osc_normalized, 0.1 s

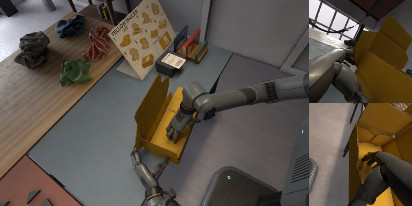R 456 -28 31, -16 -24 -96, 42 86 -28, 96, tips 19 -24 117, 30 117 116, 6 119 116, -19 113 117. L 517 144 82, 22 -92 -33, -95 -14 -27, 96, tips 16 17 119, 30 -114 118, 6 -110 122, -18 -110 120. Base. Camera 328 303 794, 36 -42 -83, -84 -53 -10

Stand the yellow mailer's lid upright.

[0.000, 0.000, 0.000, 0.000, 0.000, 0.000, -1.00, 0.000, 0.000, 0.000, 0.000, 0.000, 0.000, 0.000, 0.000, 0.000, 0.000, 0.000, 0.000, -0.006, 0.000, 0.003, -0.003, -0.022, 0.006, -1.00, -0.005, -0.012, 0.008, 0.000, 0.000, 0.000, 0.000, 0.000, 0.000, 0.000, 0.000, 0.000, 0.000, 0.000, 0.000]
